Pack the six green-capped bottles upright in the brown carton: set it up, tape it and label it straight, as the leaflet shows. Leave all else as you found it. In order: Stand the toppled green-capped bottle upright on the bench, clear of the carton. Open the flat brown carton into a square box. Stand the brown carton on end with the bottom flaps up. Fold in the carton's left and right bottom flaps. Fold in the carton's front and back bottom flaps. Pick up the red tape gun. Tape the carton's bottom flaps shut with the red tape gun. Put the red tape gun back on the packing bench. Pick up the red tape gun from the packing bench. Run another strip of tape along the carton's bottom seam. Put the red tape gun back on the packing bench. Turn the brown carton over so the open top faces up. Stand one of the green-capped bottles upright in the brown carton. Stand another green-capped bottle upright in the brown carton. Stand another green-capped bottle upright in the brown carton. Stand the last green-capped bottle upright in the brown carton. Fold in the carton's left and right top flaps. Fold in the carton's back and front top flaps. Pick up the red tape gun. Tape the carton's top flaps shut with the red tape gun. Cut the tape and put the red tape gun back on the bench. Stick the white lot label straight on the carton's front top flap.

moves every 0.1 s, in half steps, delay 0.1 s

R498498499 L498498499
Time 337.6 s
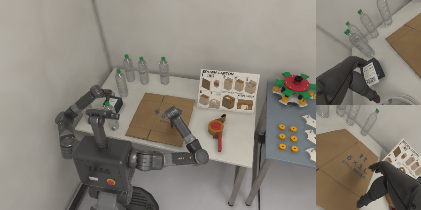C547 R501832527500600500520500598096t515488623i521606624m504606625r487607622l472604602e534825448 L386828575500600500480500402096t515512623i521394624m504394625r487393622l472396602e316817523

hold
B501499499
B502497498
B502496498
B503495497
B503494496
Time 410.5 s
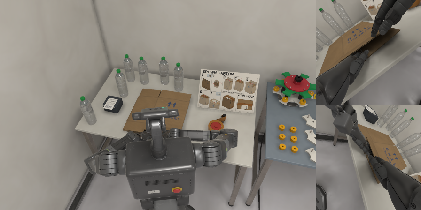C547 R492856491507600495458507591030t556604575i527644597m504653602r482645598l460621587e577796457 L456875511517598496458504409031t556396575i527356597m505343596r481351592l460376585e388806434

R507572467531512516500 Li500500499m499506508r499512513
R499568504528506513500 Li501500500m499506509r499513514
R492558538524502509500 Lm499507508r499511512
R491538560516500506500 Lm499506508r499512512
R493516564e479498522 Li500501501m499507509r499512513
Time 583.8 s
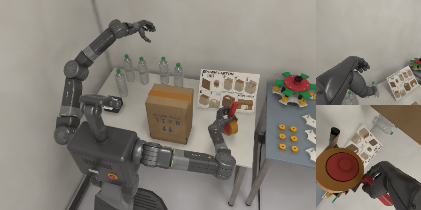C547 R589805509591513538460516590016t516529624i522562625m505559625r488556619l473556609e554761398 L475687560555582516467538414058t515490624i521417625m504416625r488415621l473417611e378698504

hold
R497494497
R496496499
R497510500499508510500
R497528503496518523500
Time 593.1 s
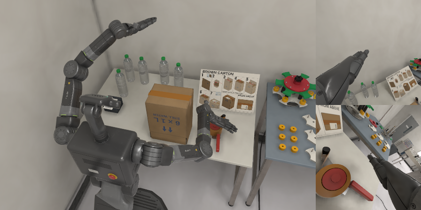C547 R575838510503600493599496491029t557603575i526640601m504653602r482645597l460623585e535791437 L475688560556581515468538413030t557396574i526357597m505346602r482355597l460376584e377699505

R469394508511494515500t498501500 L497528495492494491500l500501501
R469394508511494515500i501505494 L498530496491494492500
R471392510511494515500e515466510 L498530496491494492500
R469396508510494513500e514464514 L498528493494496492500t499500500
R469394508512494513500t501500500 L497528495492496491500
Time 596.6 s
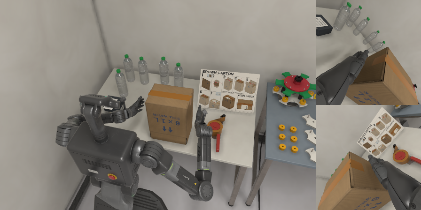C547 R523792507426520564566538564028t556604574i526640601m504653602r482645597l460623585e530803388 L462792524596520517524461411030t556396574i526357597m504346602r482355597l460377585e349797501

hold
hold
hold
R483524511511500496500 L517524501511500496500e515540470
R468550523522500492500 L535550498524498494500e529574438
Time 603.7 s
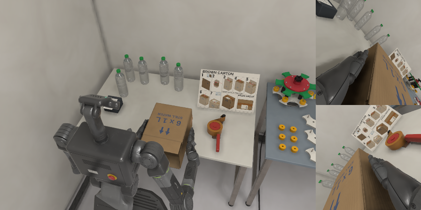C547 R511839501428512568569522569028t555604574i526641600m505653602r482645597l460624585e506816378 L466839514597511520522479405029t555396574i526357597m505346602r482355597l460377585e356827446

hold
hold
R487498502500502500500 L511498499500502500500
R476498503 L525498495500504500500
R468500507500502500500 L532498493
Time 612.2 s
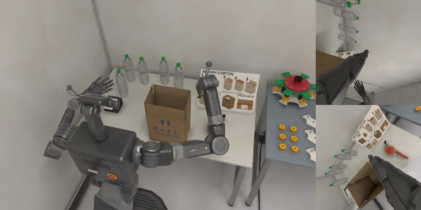C547 R523742516423539551560572535030t556604574i527644596m504653602r483645598l460622585e551761428 L395744534570429502457456422028t556396574i526359601m504346602r482355597l460377585e320810459

L448536438508500462500
L454534440508500465500
L471522460505500478500
L490508484502502491500
hold
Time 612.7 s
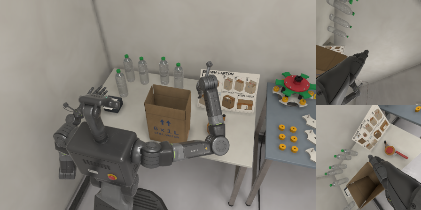C547 R523742516423539551560572535030t556604574i527644596m504653602r483645598l460622585e551761428 L383751520550413498449472419028t556396574i526359600m504346602r482355597l460377585e343825433

hold
hold
hold
L502500501
L503500505
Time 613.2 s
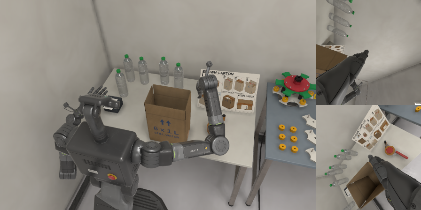C547 R523742516423539551560572535030t556604574i527644596m504653602r483645598l460622585e551761428 L383751520550413497448473419029t556396574i526359600m504346602r482355597l460377585e344825433

hold
hold
hold
hold
B501498503
B504493512
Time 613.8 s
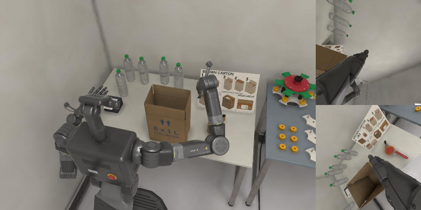C547 R523742516423539551560572535030t556604574i527644596m504653602r483645598l460622585e551761428 L384751521550413497448473419029t556396574i526359600m504346602r482355597l460377585e344825433

B509486525
L506500502500500500500 B514479538
L509500505 B518473549
B522468558
B525463566
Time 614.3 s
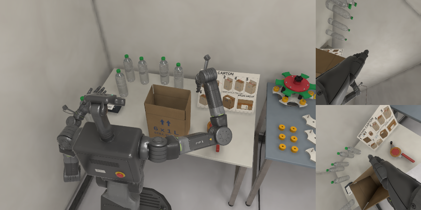C547 R521741529418539543556572541030t556604574i527644596m504653602r483645598l460622585e559761445 L382751519549413502456473414029t556396574i526359600m504346602r482355597l460377585e353825428

B527461571
B529459576
B530459577
B529459576
B528460573
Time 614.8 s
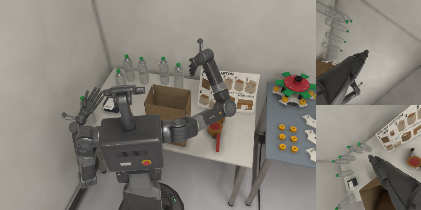C547 R513742562410539519543572555030t556604574i527644596m504653602r483645598l460622585e571761491 L382751515547413516481473406029t556396574i526359600m504346602r482355597l460377585e377825420

B526462569
B524466562
B520471554
B516477543
B511483531
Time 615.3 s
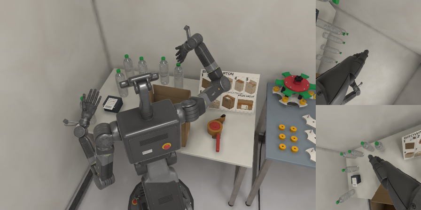C547 R497742591408539496528572563030t556604574i527644596m504653602r483645598l460622585e571761535 L381751513542413527505473404029t556396574i526359600m504346602r482355597l460377585e400825418

B506490519
B502496508
hold
hold
hold
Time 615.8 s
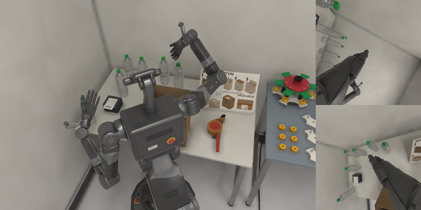C547 R491742596408539490524572565030t556604574i527644596m504653602r483645598l460622585e569761547 L380751511540413529511473404029t556396574i526359600m504346602r482355597l460377585e406825419

hold
hold
hold
hold
hold
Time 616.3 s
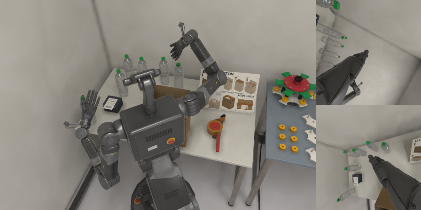C547 R491742597408539490524572565030t556604574i527644596m504653602r483645598l460622585e569761546 L381751511540413529511473404029t556396574i526359600m504346602r482355597l460377585e406825419

Rt501499500i500499501
Rt508493505i499494507m500497503r500498502
Rt523466521i499484515m501486512r501474518l501491509
Rt514436539i498470523m502471519r504423517l507454519
Rt480413545i498470520m502463518r507401480l516423498
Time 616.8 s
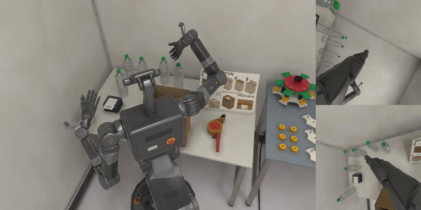C547 R491742596408539491524572565037t571588585i526634607m505645610r483631609l461618590e569761546 L381751511540413529511473404029t556396574i526359600m504346602r482355597l460377585e406825419

Rt441412531m501470512r506425451l516430470 Li500500499
Rt445443513i499489505m500480505r504469452l519463460
Rt469471500m500491502l509494475
Rt492488497l500500491 Li500499499
Rt495495498i500499501r500500498l499500496 Li501496495
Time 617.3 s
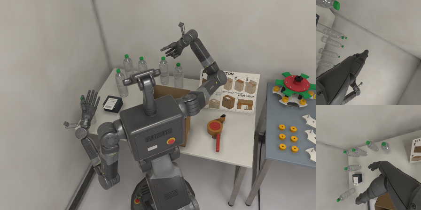C547 R491742596408539491524572565096t520491624i524607624m506607625r490540568l478539564e569761547 L381751511540413529511473404028t556396574i526361602m504346602r482355597l460377585e406825419

R500502503501498498500t495504501i500492502m500497500l501500497
R504518517507492488500t496511501i500486502m500491500
R510536532514486478500t498515501i500485501m500488500
R510546537516480472500i500489500m500488500 Li500497496
R515546538517480470500t500509500i500490500m500488500
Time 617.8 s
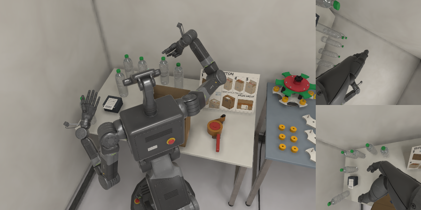C547 R493747601414549487526565571078t515501625i524591626m506597625r490540566l479539560e568761547 L381751511540413529511473404028t556396574i526360601m504346602r482355597l460377585e406825419

R516544540517480470500t500505500i500496500m500488500
R517544538519482471500t500506500i500496500m500495500
R517544538519482471500i500497500m500495500
R519542540517482470500t500503500
R519538542517482470500i500499500l500500499
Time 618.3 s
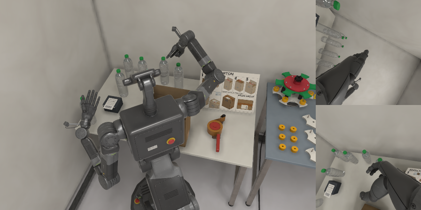C547 R499761611433572483526545585060t515509625i524583626m506585625r490540566l479539560e566761549 L381751511540413529511473404028t556396574i526360601m504346602r482355597l460377585e406825419

R519536542519482471500t501510499i499495499m500494499r500500498l500500498
R519536542519480471500t500501500i500499500m500499500r499500500l500500499
R519534542517480470500t500508499i500496499m500496499r500500499l500500499
R519530542517482470500t500496500i500502500m500502500r500500501l500500501
R519528545519482471500t500497500i500502500
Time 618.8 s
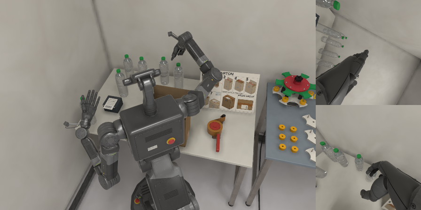C547 R505771623458589486519524595049t515516624i524580625m506580625r490540565l479539559e563761551 L381751511540413529511473404028t556396574i526360601m504346602r482355597l460377585e406825419

R519528545519482471500
R519526545517482470500
R518522547517482470500
R515520547519480471500
R515518547519480471500
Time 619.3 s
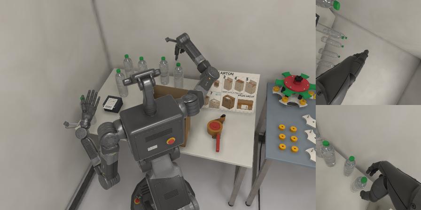C547 R512779636484599496506505600055t515512624i524582625m506582625r490540566l478539560e559760553 L381751511540413529511473404028t556396574i526360601m504346602r482355597l460377585e406825419

R515516544518482473500
R509510526513490482500
R504502508
hold
hold
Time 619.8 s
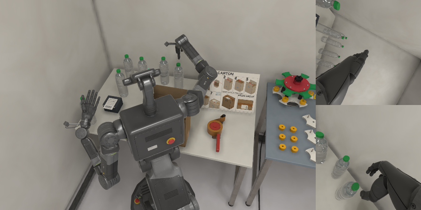C547 R515782644500600506495494600055t515512624i524582625m506582625r490540566l478539560e556760554 L381751511540413529511473404028t556396574i526360601m504346602r482355597l460377585e406825419

hold
hold
R497500500
R499500502
hold
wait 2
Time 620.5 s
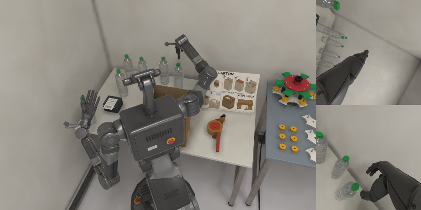C547 R515782644500600505495495600055t515512624i524582625m506582625r490540566l478539560e556760554 L381751511540413529511473404028t556396574i526360601m504346602r482355597l460377585e406825419

R497542497
R497586497
R500600497499498502500e513536485
R501580498e510526488
R500562497500500500500e505520491
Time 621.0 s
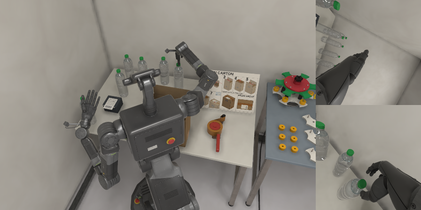C547 R515798644499600505495495600056t515512624i524582625m506582625r490540566l478539560e557766552 L381751511540413529511473404028t556396574i526359601m504346602r482355597l460377585e406825419

R497548497
R497524500
R498508499
hold
Rt500503500i500497500m500498500
Rt500506500i500495500m500495500
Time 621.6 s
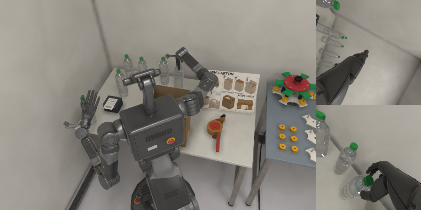C547 R515807644499600505495495600056t515512624i524582625m506582625r490540566l478539560e558769551 L381751511540413529511473404028t556396574i526359601m504346602r482355597l460377585e406825419

hold
Rt500505500i500495500m500495500
R498498499t500504500i500495500m500496500
Ri500495500m500496500
Rt500504500i500495500m500496500
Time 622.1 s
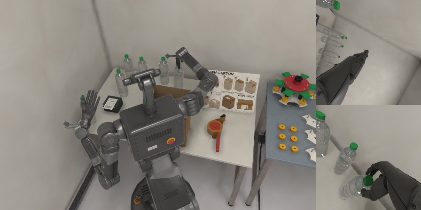C547 R515807644499600505495495600042t515518624i524575625m506576625r490540566l478539560e558769551 L381751511540413529511473404028t556396574i526359601m504346602r482355597l460377585e406825419

Rt500504500i500495500m500496500
Rt500504500i500495500m500496500
Rt500504500i500495500m500496500
Rt500504500i500495500m500496500
Rt500504500i500495500m500496500
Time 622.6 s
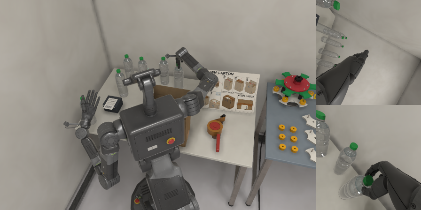C547 R515807644499600505495495600030t515523624i524568625m506570625r490540566l478539560e558769551 L381751511540413529511473404028t556396574i526359600m504346602r482355597l460377585e406825419

Rt500504500i500495500m500496500
Rt500505500i500500499m500496501
Rt499500500m500496501
Ri500501500m500495500
Rt500503499i500499500m500499499
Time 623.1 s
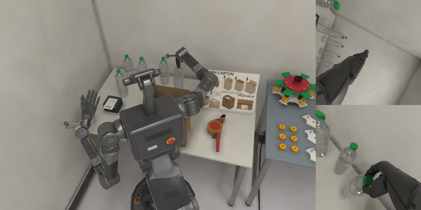C547 R515807644499600505495495600023t515527625i524566625m506564626r490540566l478539560e558769551 L381751511540413529511473404029t556396574i526359600m504346602r482355597l460377585e406825419

Rt501510497i499495499m500496497r500500499l500500499
Rt501514496i499494498m500495497r500500497l501500497
Rt501512497
Rt501513497i499494499m500494498r500500497
Rt501515496i499493498m500493497r500500497l501501497
hold
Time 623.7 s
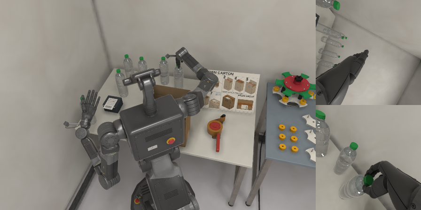C547 R515807644500600505495495600020t515529624i524565625m506563625r490540563l479539557e558770551 L381751511540413529511473404029t556396574i526359600m504346602r482355597l460377585e406825419

Rr500500497
Rm500493498r500500497l500500498
hold
Rr500501497l500500498
R497494500
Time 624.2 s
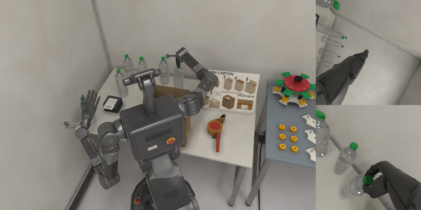C547 R515807644500600505495495600019t515529624i524564625m506562625r490540559l479540553e558770551 L381751511540413529511473404029t556396574i526359600m504346602r482355597l460377585e406825419

hold
Rr499501499l500501499
hold
hold
R498482499r500502499l500501499
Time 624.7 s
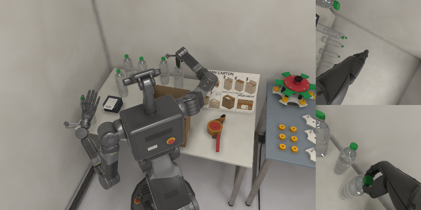C547 R515807644500600505495495600019t515529624i524564625m506562625r490541557l478541552e558769551 L381751511540413529511473404029t556396574i526359600m504346602r482355597l460377585e406825419

R498468499
R498448499t501516496m500493497
R498432496t501518495i499491498m500492496
R498410496t501520494m500491496
R498398496t501521493i498490497m500490495
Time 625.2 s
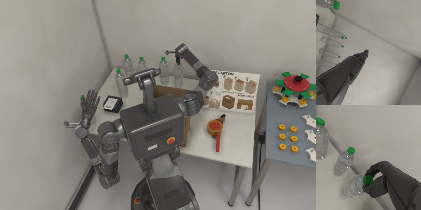C547 R515798644500600505495495600019t515530624i524565625m506563626r490543556l478542551e558767552 L381751512540413529511473404029t556396574i526359600m504346602r482355597l460377585e406825419

R498386496t501520493
R498382496i498489496
R500374497
R498374496
R498374496e474432515
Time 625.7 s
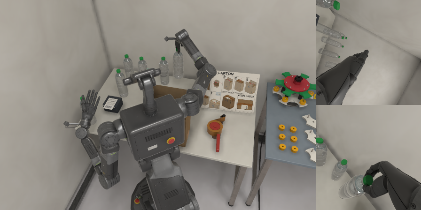C547 R515770645499600505495495600019t515530624i524564625m507562625r490543556l478542551e554756556 L381751512540413529511473404029t556396574i526359600m504346602r482355597l460377585e407825419

R498374496
R497372495
R496376492
R493382486502496501500
R487390478500492500500
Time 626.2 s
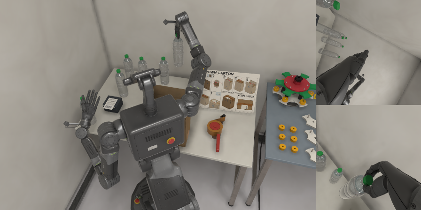C547 R515740644499600505494495600019t515530624i524564625m507562625r490543556l478542551e545738559 L381751512540413529511473404029t556396574i526359600m504346602r482355597l460377585e406825419

R479398466501486498500 Li500500499
R472410456503482500500
R467424443502478501500t503521493i498490497m499490496
R460434432500474500500 Li501496495
R452446420500468500500e508488494
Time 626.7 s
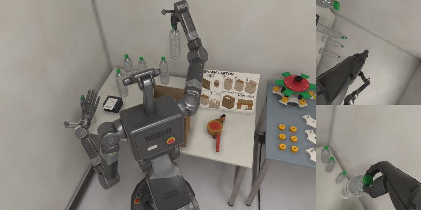C547 R508719634498600505479495598019t515530624i524565625m506563625r490543556l478542551e540725558 L381751512540413529511473404028t556396574i526361603m504346602r482355597l460377585e406825419

R445454410500464500500e512496495
R446464402500462500500e513502498
R445468401500462500500e511498496 Li500497496
R450474408499464502500e516490493
R456476419499470502500e520486488
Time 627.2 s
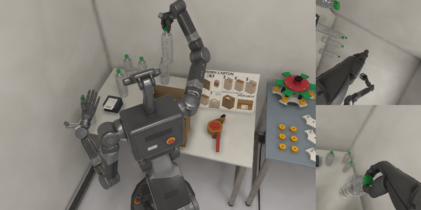C547 R495710611498600505448494586019t515530624i524565625m506562625r490543556l478542551e543725557 L381751512540413529511473404028t556396574i527359601m504346602r482355597l460377585e406825419

R464478431499476502500e517484489
R472482443499480502500e515482489
R476484457499484502500e511486491
R483488470499490502500e509492492
R491490482
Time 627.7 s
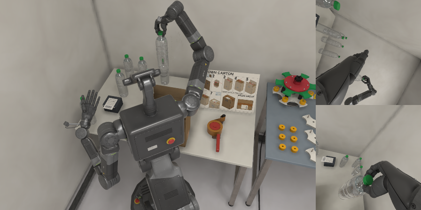C547 R487708596496600504433494574019t516530624i524565625m506562625r490543556l478542551e548722555 L381751512540413529511473404028t556396574i526359601m504346602r482355597l460377585e406825419

R496492492500498500500
hold
hold
R500490497
hold
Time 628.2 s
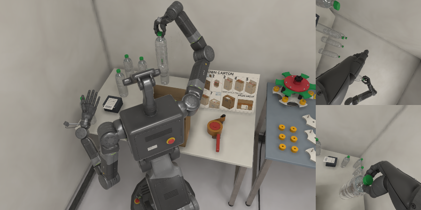C547 R486708595496600504432495573019t516530624i524565625m506562625r490543556l478542551e548721554 L380751512540413529511473404028t556396574i526359601m504346602r482355597l460377585e406825419

B499500497
Rt501520493m500491496 B497502486
B493504472
B490506457
B487507445
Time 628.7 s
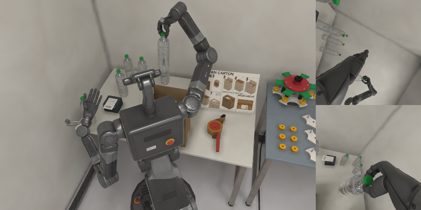C547 R494708592496600504436495577019t516530624i524565625m506562626r490543556l478542551e552721550 L383751515541413527506472404029t556396574i526359600m504346602r482355597l460377585e405825420

B485508436
B484509431
R497492497 B483510427
B483510428
B484509432
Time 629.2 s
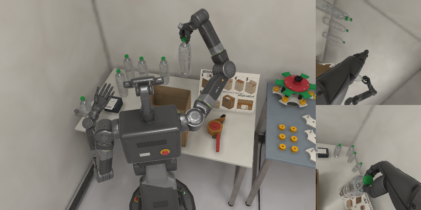C547 R526708572497600505457494590019t515530624i524565625m506562625r490543556l478542551e570721519 L400751525547413516482473406029t556396574i526359600m504346602r482355597l460377585e397825428

B486508439
B488507448
B491505461
B494503475
hold
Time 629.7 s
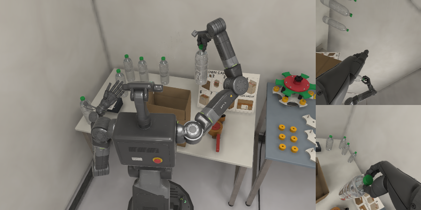C547 R546707552499600506476494597019t515530624i524565625m506562625r490543556l478542551e580721488 L413751530549413506463473411029t556396574i526359600m504346602r482355597l460377585e391825437

hold
hold
hold
hold
hold
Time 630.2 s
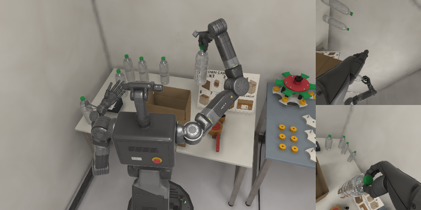C547 R547708552499600505476495597019t515530624i524565625m506562626r490543556l478542551e581721486 L414751531549413506463473411029t556396574i526359600m504346602r482355597l460377585e391825437

R487490494500498500500
R473488495
R456488497500496500500e490488502
R444486495500494500500e489480501
R430486493500490500500e482482509
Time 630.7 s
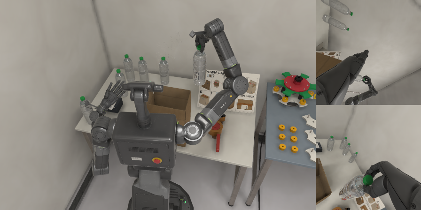C547 R541707551498600505474495596019t515530624i524565625m506562626r490543556l478542551e579720487 L414751531549413506463473411029t556396574i526359600m504346602r482355597l460377585e390825437

R417484490500488500500e472486521
R404486490500488500500e465486526
R394486489500488500500e458482528
R389488485500486500500e454484529
R389490482500486500500e454486527
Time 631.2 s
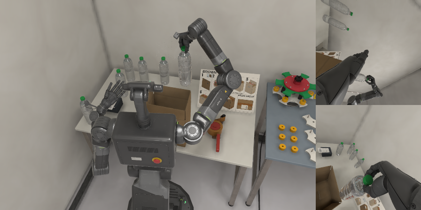C547 R517706549498600505464495593019t515530624i524565625m506562626r490543556l478542551e572716492 L414751531549413506463473411029t556396574i526359600m504346602r482355597l460377585e391825437

R389494480502486501500e451484527
R393496478500486500500e450486526
R406496478500486500500e452488523
R417496480500488500500e456488518
R433498483499492502500e464494514
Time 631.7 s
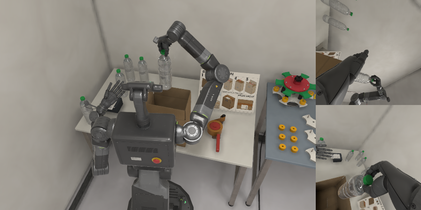C547 R490706544498600505452495588019t515530624i524565625m506562626r490543556l478542551e559712499 L413751531549413506463473411029t556396574i526359600m504346602r482355597l460377585e391825437

R445498485499492502500e470494511
R461496488502494501500e478496508
R473494488502496501500e486496504
R488494493e494498500
hold
